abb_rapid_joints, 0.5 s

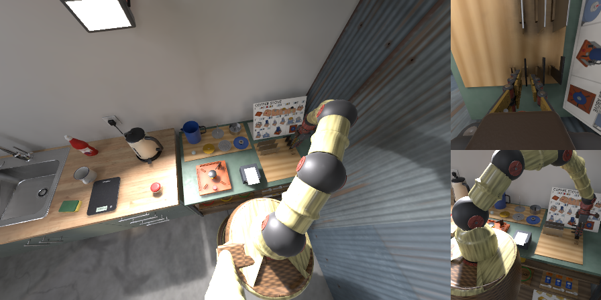R joints 36 47 30 64 0 39 -131, 590 -400 937, 0 0 -100, 99 10 0, 20. Torso joints 421. Base. Camera 46 178 1896, 50 -5 -87, -11 -99 0
MoveAbsJ [35.6,47.0,29.7,64.5,-0.1,38.6,-131.4], vmax, fine, tool0;
g_MoveTo 20.0;
Set_torso [420.5];
Set_base [0.0,0.0,0.0];

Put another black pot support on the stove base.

MoveAbsJ [35.7,49.0,30.1,63.4,-0.1,37.0,-131.5], vmax, fine, tool0;
